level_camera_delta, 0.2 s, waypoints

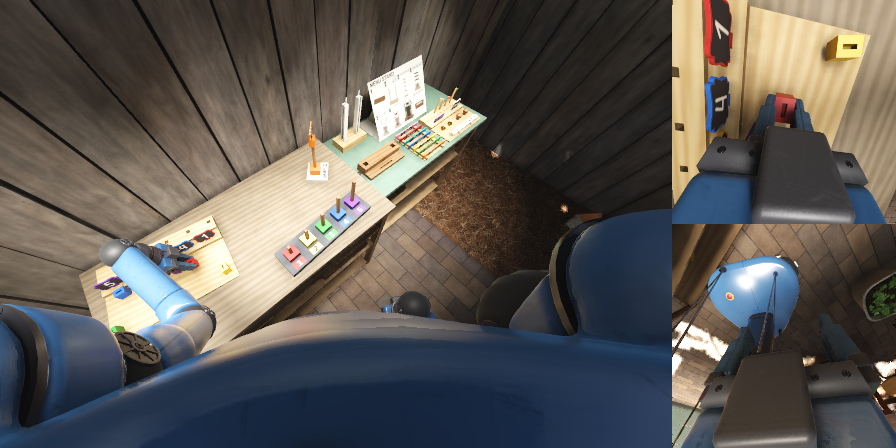R 186 793 82, 0 100 1, 99 0 14, 94. L -534 788 265, 28 94 19, 55 0 -84, 25. Base. Camera 1649, 0 88 48, 100 0 0

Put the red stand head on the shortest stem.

R501500500 L539482503500497500490
